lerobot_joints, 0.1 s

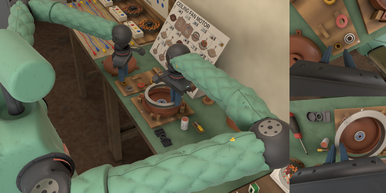R joints 109 24 -99 114 -75 82 -102, 619 63 100, 0 -1 -100, -16 99 -1, 14. L joints 123 75 -118 134 97 -87 11, 534 365 54, 0 0 -100, -72 -69 0, 37. Torso joints 444. Camera 59 -757 963, 35 68 -65, 89 -46 -1
{"right_j1.pos": 109.3, "right_j2.pos": 24.2, "right_j3.pos": -99.4, "right_j4.pos": 114.3, "right_j5.pos": -74.9, "right_j6.pos": 82.5, "right_j7.pos": -101.5, "right_grip.pos": 13, "left_j1.pos": 122.7, "left_j2.pos": 75.3, "left_j3.pos": -118.5, "left_j4.pos": 134.3, "left_j5.pos": 97.4, "left_j6.pos": -87.1, "left_j7.pos": 10.7, "left_grip.pos": 34, "t1.pos": 443.7}

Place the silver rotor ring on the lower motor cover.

{"right_j1.pos": 108.6, "right_j2.pos": 22.4, "right_j3.pos": -99.1, "right_j4.pos": 112.8, "right_j5.pos": -75.3, "right_j6.pos": 82.1, "right_j7.pos": -102.6, "right_grip.pos": 0, "left_j1.pos": 122.7, "left_j2.pos": 75.2, "left_j3.pos": -118.4, "left_j4.pos": 134.4, "left_j5.pos": 97.4, "left_j6.pos": -87.1, "left_j7.pos": 10.8, "left_grip.pos": 34, "t1.pos": 443.8}
